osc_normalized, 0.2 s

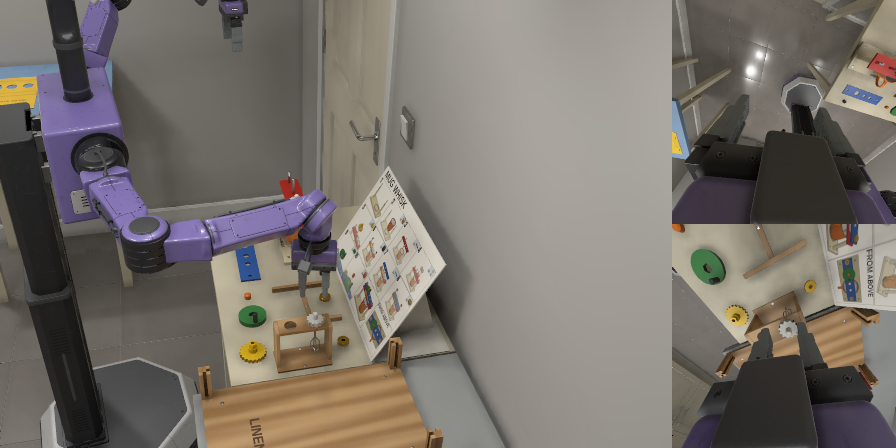R 455 -535 181, 0 1 -100, 93 -37 0, 38. L 499 309 433, 0 0 -100, 0 -100 0, 94. Base. Camera 35 -1701 1227, 30 76 -57, 93 -35 3

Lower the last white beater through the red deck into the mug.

[-0.016, -0.075, -0.084, 0.000, 0.000, 0.000, 0.14, 0.000, 0.000, 0.000, 0.000, 0.000, 0.000, -1.00, 0.000, 0.000, 0.000]
